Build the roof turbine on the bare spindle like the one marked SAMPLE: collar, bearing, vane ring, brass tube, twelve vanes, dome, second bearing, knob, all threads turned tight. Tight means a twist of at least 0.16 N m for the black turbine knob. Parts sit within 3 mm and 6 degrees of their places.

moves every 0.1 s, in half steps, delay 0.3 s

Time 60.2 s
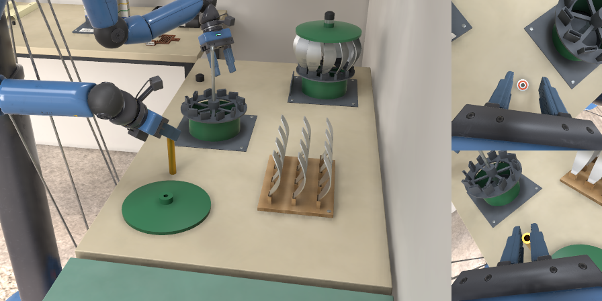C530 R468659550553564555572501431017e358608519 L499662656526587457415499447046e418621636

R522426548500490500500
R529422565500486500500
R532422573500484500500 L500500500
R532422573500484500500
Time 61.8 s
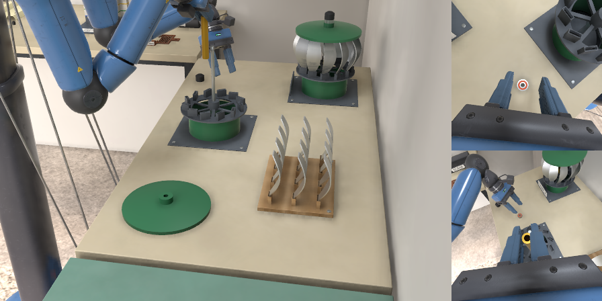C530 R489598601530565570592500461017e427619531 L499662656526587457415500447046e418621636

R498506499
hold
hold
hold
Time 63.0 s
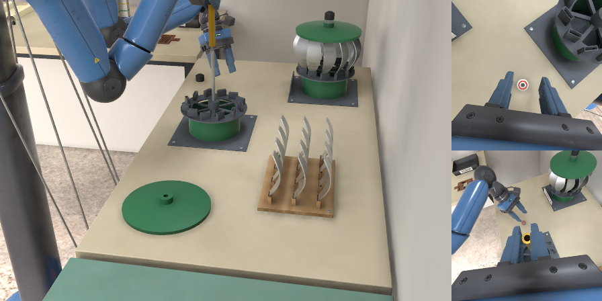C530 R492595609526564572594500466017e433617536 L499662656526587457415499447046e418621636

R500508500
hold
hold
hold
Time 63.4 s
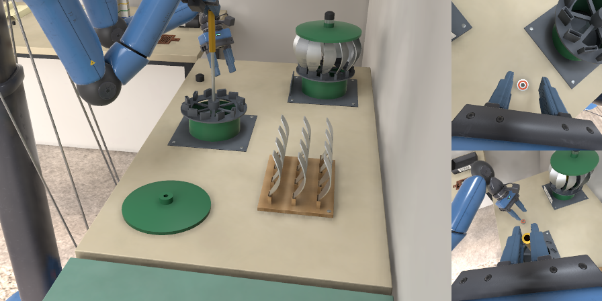C530 R492599609526564572594500466017e430618534 L499662656526587457415499447046e418621636

R500506500
R500516500
R501530498
R499544497
R500564500
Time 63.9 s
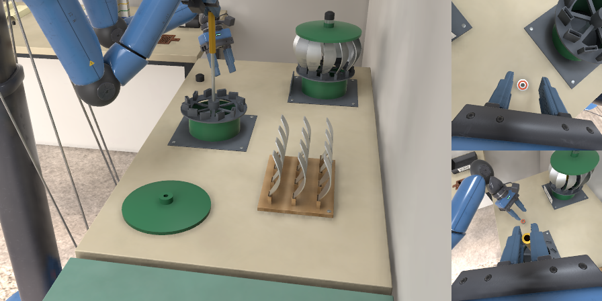C530 R492600609526564572594500466017e430618534 L499662656526587457415499447046e418621636

R500580500
R498588499
R498586499
R498578499
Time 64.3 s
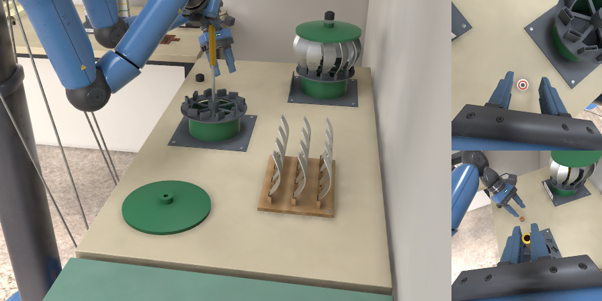C530 R492610609526564572594500466017e424620530 L499662656526587457415499447046e418621636

R500564500
R500540500
R500520500500500500517
hold
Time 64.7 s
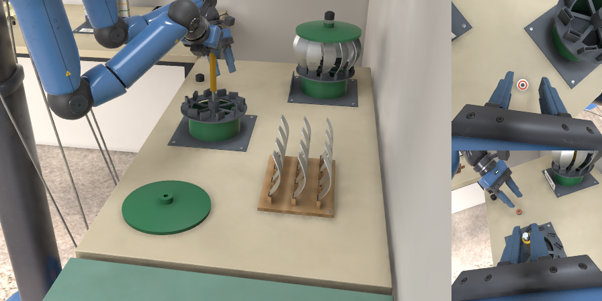C530 R492627609526564572594500466017e416622524 L499662656526587457415499447046e418621636

hold
hold
R500500500
hold
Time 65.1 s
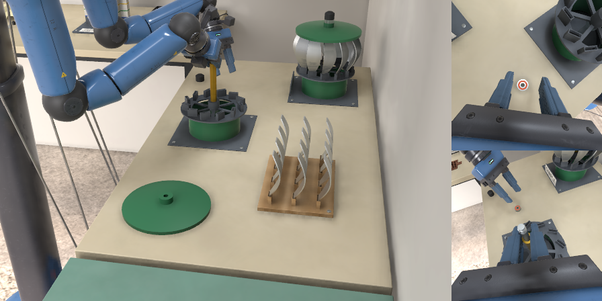C530 R492635609526564572594500466018e414622523 L499662656526587457415499447046e418621636

R499498497
R498492495
R496486489
R492474479
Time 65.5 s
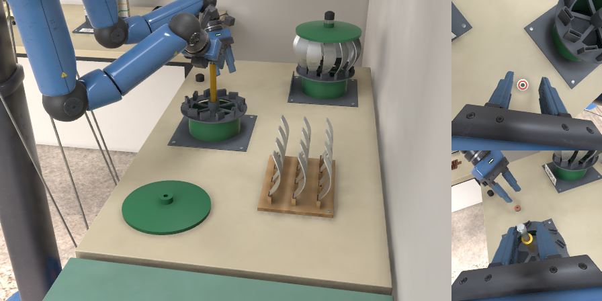C530 R492635609526564572594500466034e414622523 L499662656526587457415499447046e418621636

R491468467498500499479
R502480444488502497500
R516498424475502492500
R528512414467504491500
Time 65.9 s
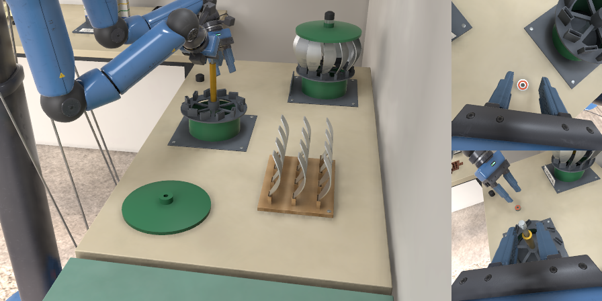C530 R491631605526564572594500466034e413622522 L499662656526587457415499447046e418621636

R534520410463504489500
R539524412462504491500
R544524417461504493500
R553524425460504492500
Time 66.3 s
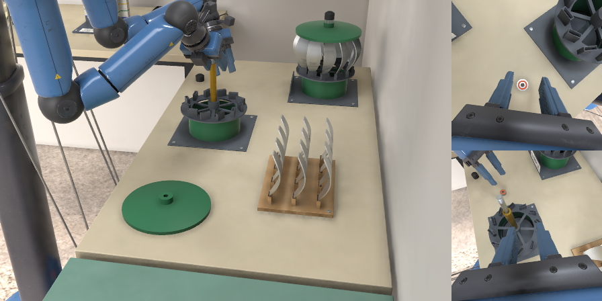C530 R495631588532575558593488465034e413622521 L499662656526587457415500447046e418621636

R562522434460502492500
R570522445461502495500
R578520453461502495500
R584518458461502495500
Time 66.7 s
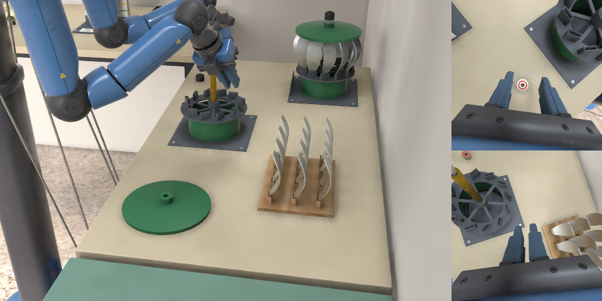C530 R506636571539586534591472469013e417622522 L499662656526587457415500447046e418621636

R584520462461502497500
R574522471466502497500
R559524479472500498500
R533522487483500499500
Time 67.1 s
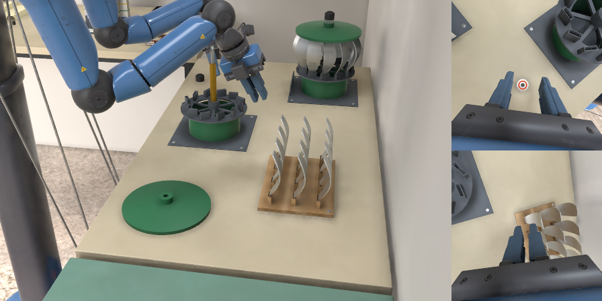C530 R524641561542590508589460478013e429619527 L499662656526587457415500447046e418621636

R512518494
hold
R499502502
hold
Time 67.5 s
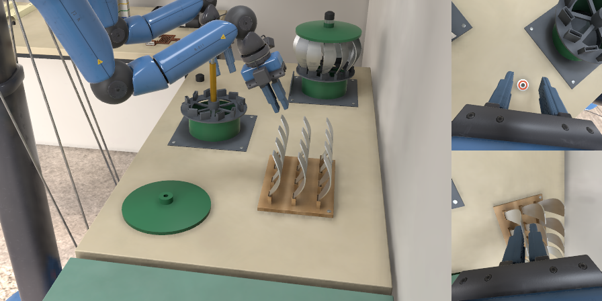C530 R535646557543590492588456484013e439616531 L499662656526587457415499447046e418621636

hold
R500508500
R498516499
R501528498
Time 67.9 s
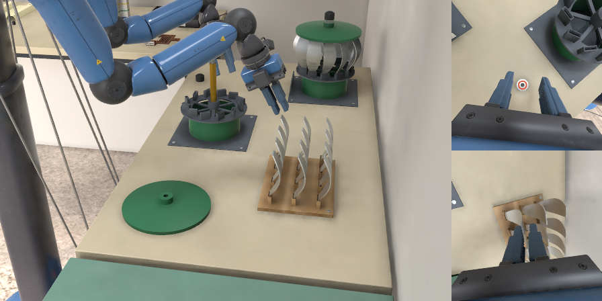C530 R535647557544590492588456484013e438616531 L499662656526587457415500447046e418621636

R508532497
R508526497
R507516499
R504508500
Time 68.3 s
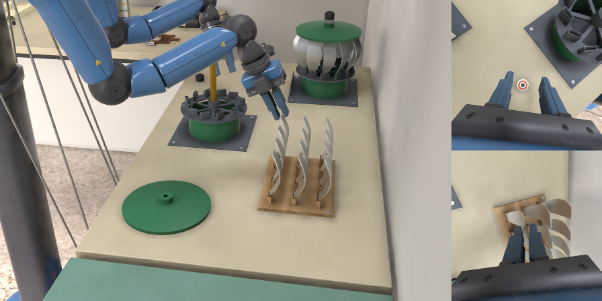C530 R535652557543590492588456484013e438616531 L499662656526587457415499447046e418621636

hold
hold
R498500499500500500487
hold
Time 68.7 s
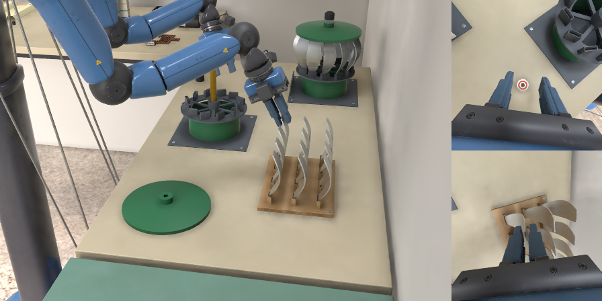C530 R536655557544590492588456484013e438616531 L499662656526587457415499447046e418621636

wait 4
R500498500
R500492500
R501482498
R503468499
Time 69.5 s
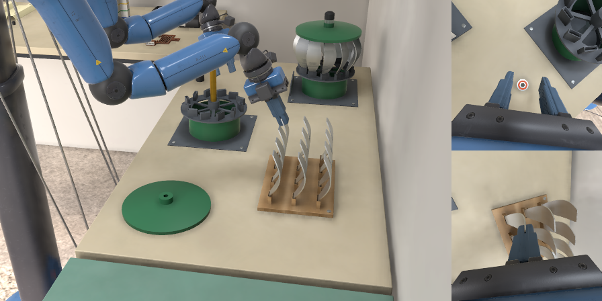C530 R536655557544590492588456484001e438616531 L499662656526587457415499447046e418621636

R498454504
R482446525
R461444546499500497500
R445448565
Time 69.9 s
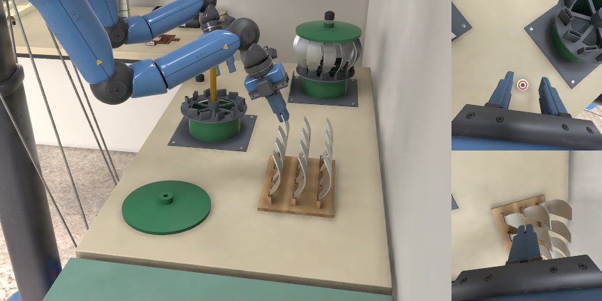C530 R536652557543590493588456484001e439616531 L499662656526587457415499447046e418621636

R436454574499502497500
R434458579500502496500
R435464577
R443476568
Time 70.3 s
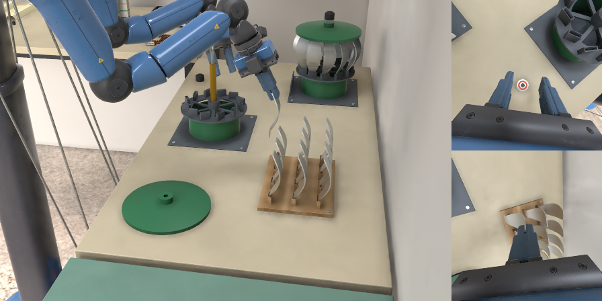C530 R529639566545589492588455484001e437616534 L499662656526587457415499447046e418621636

R455490558500500500500
R462500548
R469506538
R478506527500500500500
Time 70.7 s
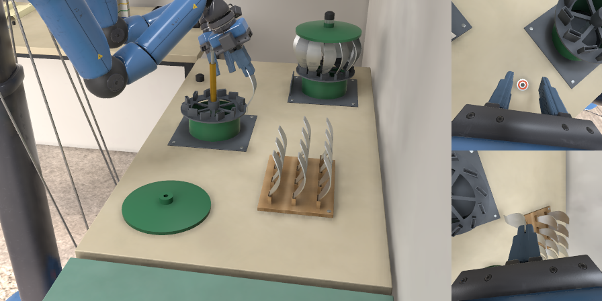C530 R516632580547588492587453484001e433616540 L499662656526587457415499447046e418621636

R488502516
R495500506
hold
hold
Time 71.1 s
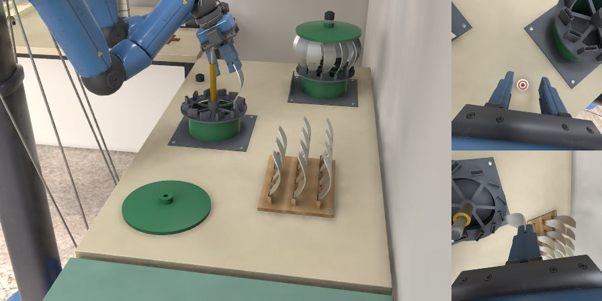C530 R507632591547588491586452484001e431616543 L499662656526587457415499447046e418621636

hold
R500502500
R500506500
R500508500
R500510500
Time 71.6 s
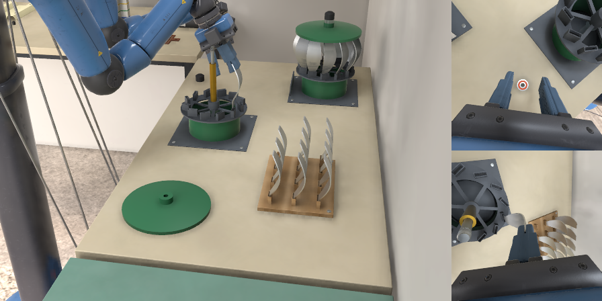C530 R507632591547588492586452484001e431616543 L499662656526587457415499447046e418621636

R500518500
R500524500
R500520500
R500514500
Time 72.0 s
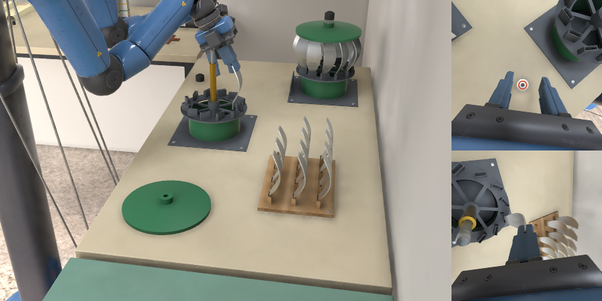C530 R507634591547588492586452484001e430616543 L499662656526587457415499447046e418621636

hold
hold
hold
R501500503500496500500
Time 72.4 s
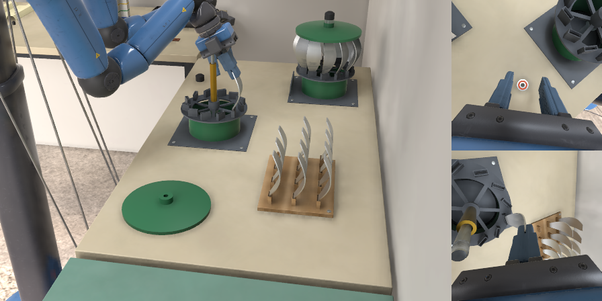C530 R507639591547588492586452484001e429617542 L499662656526587457415499447046e418621636

R505500504500490500500
R508500511500482500500
R512500517500472500500
R514500522500466500500
